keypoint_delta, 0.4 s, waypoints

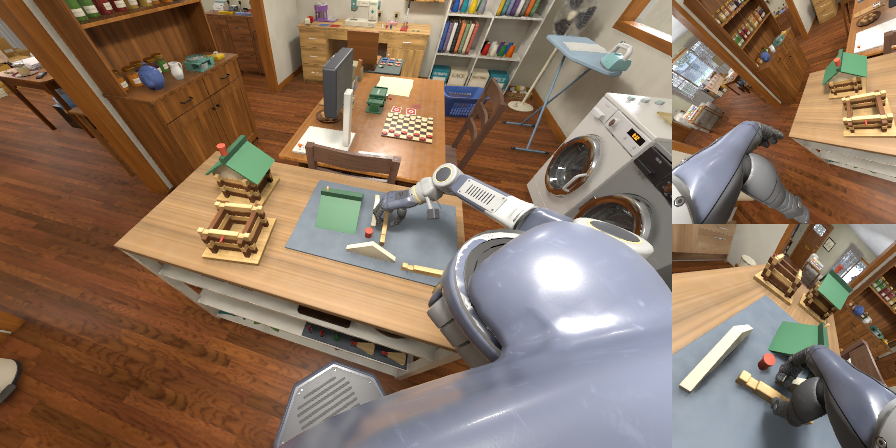R 171 585 476, -7 100 1, -96 -7 26, 22, tips 15 28 124, 24 65 125, 7 65 125, -10 40 66, -21 40 60. L -473 218 160, 0 100 0, 47 0 -88, 96, tips 15 12 123, 21 -106 124, 4 -106 125, -13 -107 122, -28 -104 102. Base. Head -28 51. Camera 645, 0 78 62, 100 0 0

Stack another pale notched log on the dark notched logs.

R498526501497500502506502500t499500500i500499500m500500500r500500500l500500500 L500500500500500500500500500 B500500500 E501500
